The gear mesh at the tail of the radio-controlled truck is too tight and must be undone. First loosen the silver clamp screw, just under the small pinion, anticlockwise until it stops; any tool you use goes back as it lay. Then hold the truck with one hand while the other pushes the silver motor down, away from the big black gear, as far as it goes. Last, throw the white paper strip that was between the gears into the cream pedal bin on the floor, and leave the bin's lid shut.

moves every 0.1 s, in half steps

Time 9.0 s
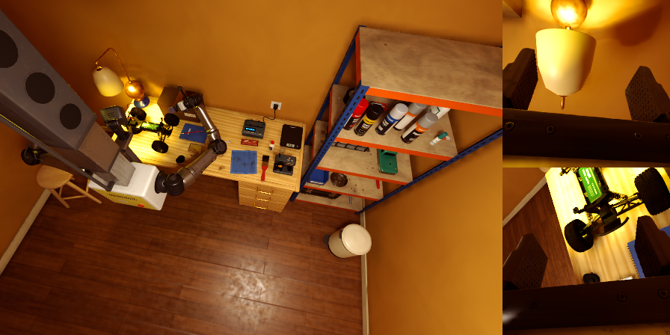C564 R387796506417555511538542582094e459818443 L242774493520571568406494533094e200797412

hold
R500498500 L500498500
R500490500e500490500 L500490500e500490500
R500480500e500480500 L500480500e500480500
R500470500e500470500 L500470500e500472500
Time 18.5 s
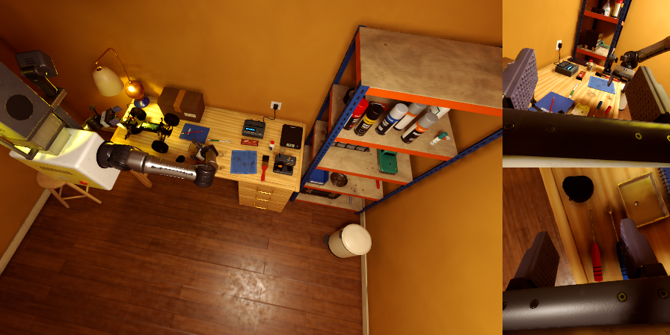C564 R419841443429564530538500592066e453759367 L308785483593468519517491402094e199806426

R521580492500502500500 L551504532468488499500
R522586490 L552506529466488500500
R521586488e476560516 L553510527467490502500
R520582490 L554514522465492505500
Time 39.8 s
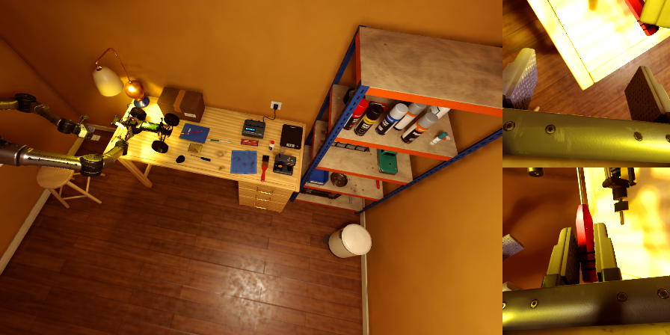C564 R273856480450548572560579489018e297777388 L241841480550583526565485425094e146794507

R501498515499498496500 L500500500
R502500510499498498500
R500500504
R501500502
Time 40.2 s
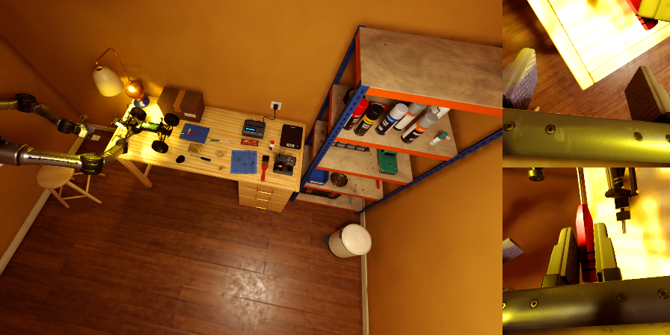C564 R273855482450549571561578489018e297777390 L241841480550583526565485425094e146794507

R501498502
R503498501
hold
R501500502502502499500
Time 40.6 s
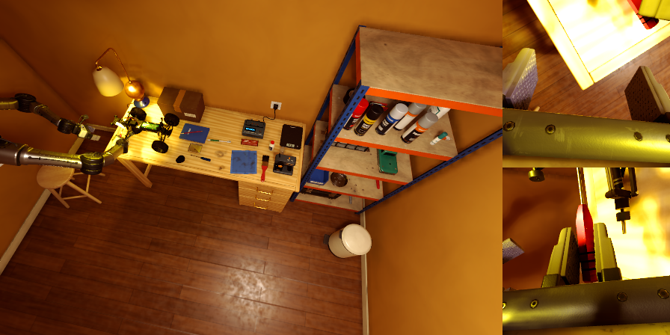C564 R274855482450549571561578489018e298776390 L241841480550583526565485425094e146794507

R494504500506508500500
R487510499513514499500
R482514498515516499500
R483514500514516497500
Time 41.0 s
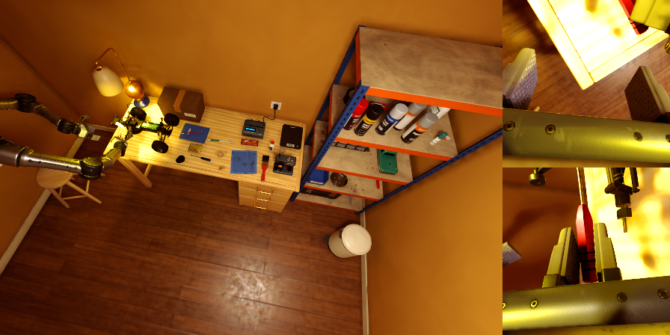C564 R271857482457544579561578490018e294782385 L241841480550583526565485425094e146794507

R484512504512514498500
R488510502508512499500
hold
R498502501
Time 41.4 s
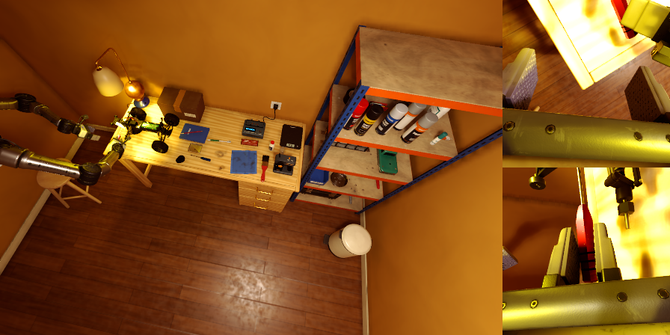C564 R269859482463540584561578490018e289789380 L241841480550583526565485425094e146794507

R501500502500500500500
hold
hold
R500500500498500490500 L486496508500508500500
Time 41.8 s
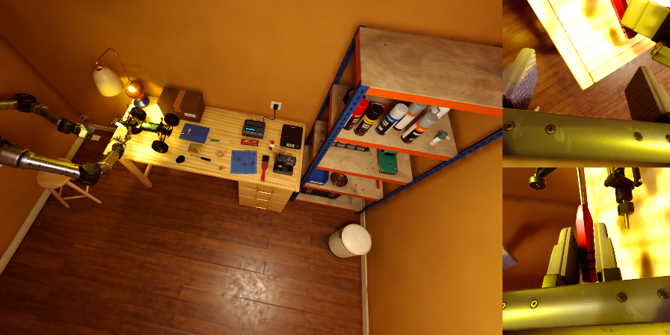C564 R269859482463540584561578490018e289790380 L241841480550583526564485425094e146794507

R498500501497500480500 L470494516500516500500e465482533
R498500501493500471500 L452492527500524500500e449472545
R498498501493500464500 L445490530500528500500e438466550
R498498501492500462500 L438488534499532498500e427462551
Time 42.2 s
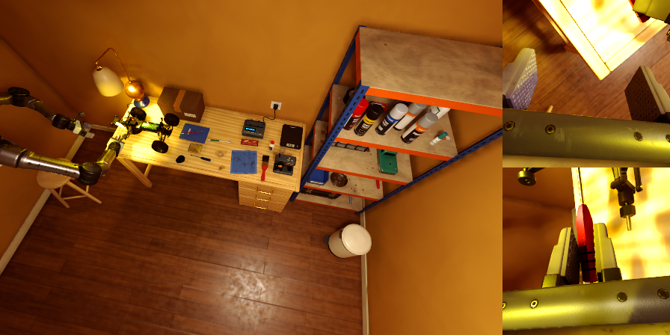C564 R269859482474551582577562487018e291787379 L231839486554582517550485415094e137789515

R498498501492500462500 L437488532499532498500e426458547
R498500501492500462500 L441488531500530500500
R498500501492500462500 L448490526500528500500
R496500501492500462500 L455492523500524500500
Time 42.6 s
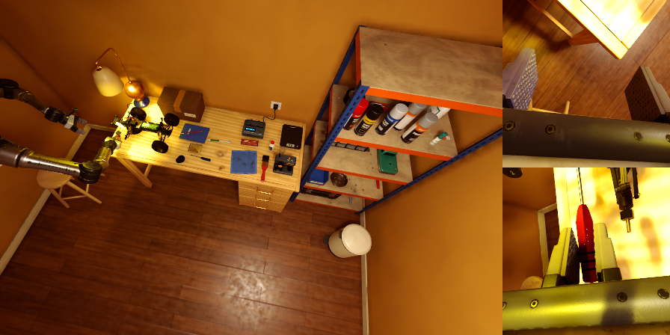C564 R269858483489560579591538483018e293785381 L219837491557582505531484406094e123781523

R496500501492500462500 L462494519500518500500
R496500501492498462500 L472494515500514500500
R498500501492498462500 L478496510499512498500
R498502501492498462500
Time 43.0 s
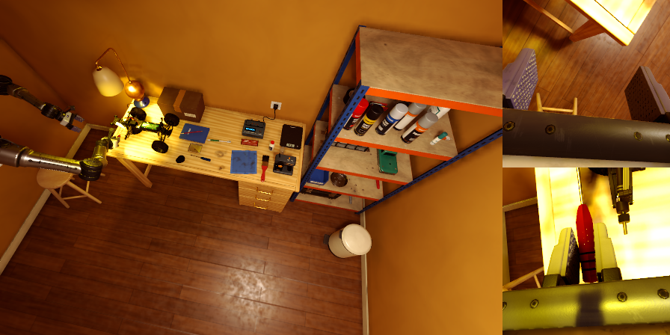C564 R268858483506565576598511482018e293784384 L214836494558581500521484404094e116776527

R496502501492500462500 L496500501
R496502501492500462500 L500500500
R496502501492500462500
R496502501491498460500
